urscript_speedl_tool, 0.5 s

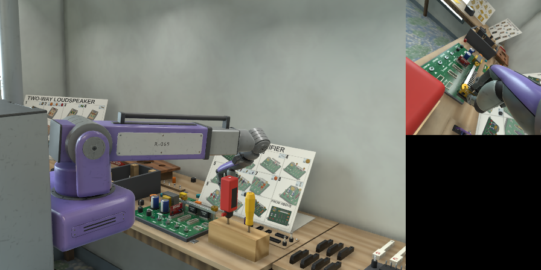R 92 512 1479, 1 100 -1, -73 1 68, 0, tips 15 40 121, 23 52 120, 6 52 122, -8 28 64, -17 31 56. Base. Camera 646, 1 21 98, 100 -3 0

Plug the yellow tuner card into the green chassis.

speedl(in_tool([0.095, 0.202, 0.017, 0.00, 0.00, 0.01]), a=5)
rq_move(254)
set_thumb([0.000, 0.000, 0.000])
set_index([0.000, 0.000, 0.000])
set_middle([0.000, 0.000, 0.000])
set_ring([0.000, 0.000, 0.000])
set_little([0.000, 0.000, 0.000])
set_base([0.000, 0.000, 0.000])
